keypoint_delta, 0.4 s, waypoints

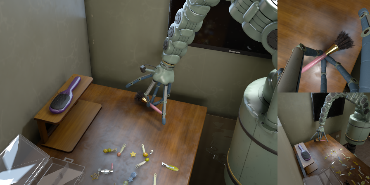R 60 855 1066, -29 96 -2, 73 23 65, 9, tips 0 -13 191, 124 -40 177, 6 8 191, -6 8 190, -119 -39 182. Camera 1644, 1 60 80, 100 -1 0

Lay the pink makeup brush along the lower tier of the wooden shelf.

R500481501493498494506502506t500530485i485505509m487480489r512481490l499499500
